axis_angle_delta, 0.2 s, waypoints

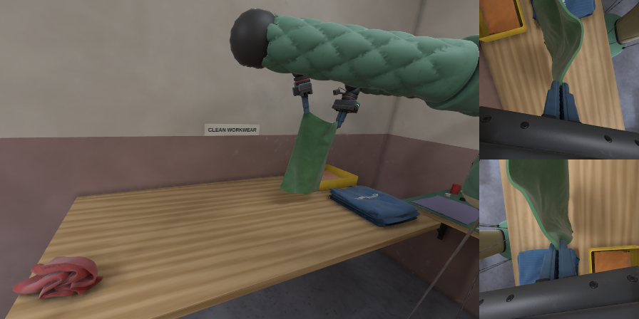R 688 49 431, -4 33 -94, 99 14 0, 3. L 700 247 489, -8 -29 -95, -89 45 -6, 3. Base. Camera -82 925 531, 87 -40 -28, -40 -91 7

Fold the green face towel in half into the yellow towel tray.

right position: 0.8 -0.3 1.1; rotation: -0.89 -0.22 -0.40 5.0; gripper: 0.2
left position: 0.5 0.6 -0.3; rotation: -0.26 0.09 0.96 6.8; gripper: 0.2
base: 0.0 0.0 0.0
